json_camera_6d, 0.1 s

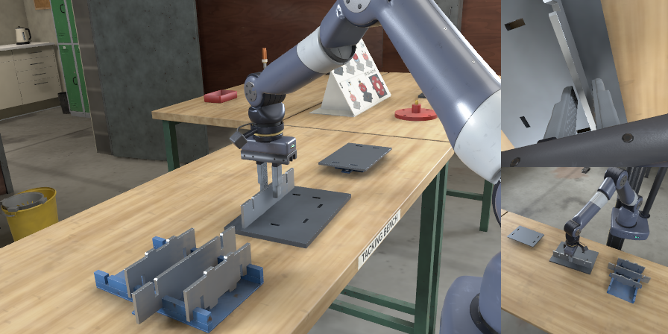R 43 51 1058, 6 94 34, -87 -11 48, 20. Base. Camera 440, -6 -94 -32
{"arm": {"position": [0.043, 0.051, 1.058], "rotation": [-0.487, 0.322, -0.811, -0.871, -0.115, 0.478], "gripper": 0.020}, "base": [0.000, 0.000, 0.000]}

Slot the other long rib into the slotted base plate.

{"arm": {"position": [0.043, 0.044, 1.055], "rotation": [-0.487, 0.323, -0.811, -0.871, -0.115, 0.478], "gripper": 0.038}, "base": [0.000, 0.000, 0.000]}
